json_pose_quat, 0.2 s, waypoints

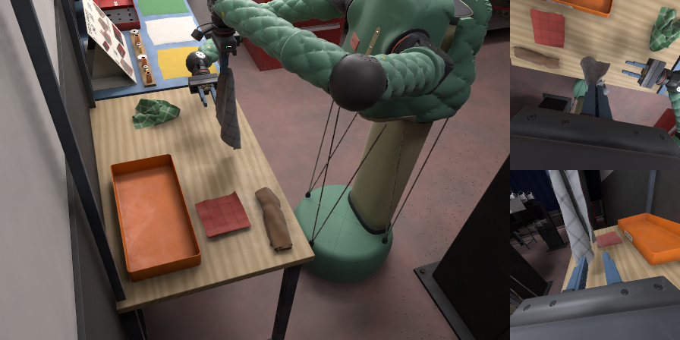R 673 -89 1019, 0 98 -17, 100 0 0, 28. L 658 43 1243, -1 0 -100, 0 -100 0, 2. Base. Camera 967 1176 2011, -25 -65 -72, -95 31 5
{"right": {"position": [0.673, -0.089, 1.019], "rotation": [0.456, -0.542, -0.542, -0.452], "gripper": 0.028}, "left": {"position": [0.658, 0.043, 1.243], "rotation": [0.000, -1.000, -0.002, 0.003], "gripper": 0.002}, "base": [0.000, 0.000, 0.000]}

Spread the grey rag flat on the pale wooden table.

{"right": {"position": [0.672, -0.086, 1.019], "gripper": 0.022}, "left": {"gripper": 0.000}}
